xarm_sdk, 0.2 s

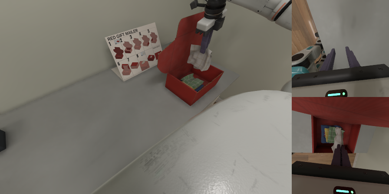R 424 -625 275, 1 -26 -97, 6 -96 26, 2. L 319 321 163, 1 -18 -98, 100 6 0, 40. Base. Head -36 50. Camera 133 -45 582, 52 -38 -77, -59 -81 0
right.set_servo_cartesian([423.8, -624.6, 275.3, 165.1, 0.1, 3.5])
right.set_gripper_position(16)
left.set_servo_cartesian([318.9, 320.9, 162.7, 179.9, 10.2, 93.2])
left.set_gripper_position(263)
base.move(0.0, 0.0, 0.0)
head.move(-35.9, 49.9)

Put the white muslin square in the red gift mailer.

right.set_servo_cartesian([426.3, -644.7, 274.2, 163.7, 0.0, 3.5])
right.set_gripper_position(5)
left.set_servo_cartesian([318.8, 320.9, 162.7, 179.9, 10.2, 93.2])
base.move(-0.1, 0.0, 0.0)
